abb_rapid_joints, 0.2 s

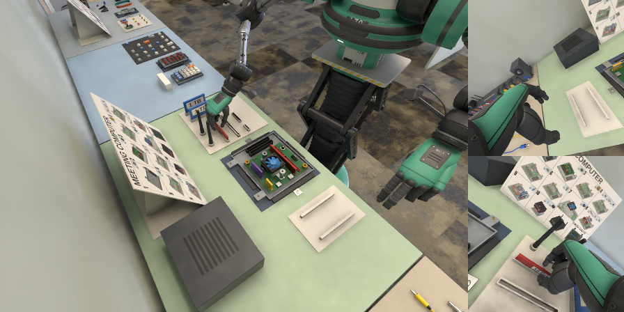R joints 14 56 -42 113 12 -60 65, 452 -258 33, 9 -1 -100, 98 -18 9, 9, tips 15 29 124, 16 64 125, 6 44 75, -10 40 66, -21 39 60. L joints -6 57 12 129 49 -79 26, 413 329 212, 0 -1 -100, -100 1 0, 68, tips 15 -5 125, 23 -88 126, 6 -89 126, -10 -40 66, -21 -39 59. Torso joints 381. Base. Camera 846 295 703, -39 -47 -79, -72 69 -5
T_ROB_R: MoveAbsJ [13.9,56.2,-41.7,113.3,11.5,-60.1,65.4], vmax, fine, tool0;
T_ROB_R: g_MoveTo 9.5;
T_ROB_R: Set_thumb [15.2,29.3,124.0];
T_ROB_R: Set_index [15.6,63.8,125.3];
T_ROB_R: Set_middle [6.3,43.8,74.6];
T_ROB_R: Set_ring [-9.9,39.9,66.3];
T_ROB_R: Set_little [-20.9,39.1,60.0];
T_ROB_L: MoveAbsJ [-6.5,57.4,12.2,129.2,49.1,-78.5,26.4], vmax, fine, tool0;
T_ROB_L: g_MoveTo 68.4;
T_ROB_L: Set_thumb [15.5,-5.2,124.6];
T_ROB_L: Set_index [23.4,-88.2,125.6];
T_ROB_L: Set_middle [6.4,-88.8,125.7];
T_ROB_L: Set_ring [-9.8,-40.2,66.1];
T_ROB_L: Set_little [-20.9,-38.8,59.4];
Set_torso [380.6];
Set_base [0.0,0.0,0.0];

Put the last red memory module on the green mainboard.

T_ROB_R: g_MoveTo 2.5;
T_ROB_R: Set_thumb [15.2,34.2,124.0];
T_ROB_R: Set_index [15.6,59.9,125.2];
T_ROB_R: Set_middle [6.2,43.7,74.8];
T_ROB_R: Set_ring [-9.3,40.0,65.9];
T_ROB_R: Set_little [-21.0,39.1,59.4];
T_ROB_L: g_MoveTo 68.3;
T_ROB_L: Set_thumb [15.4,-5.0,124.6];
T_ROB_L: Set_index [23.4,-88.4,125.6];
T_ROB_L: Set_middle [6.4,-89.0,125.8];
T_ROB_L: Set_ring [-9.9,-40.2,66.2];
T_ROB_L: Set_little [-21.0,-38.9,58.9];
Set_base [0.0,0.1,0.0];
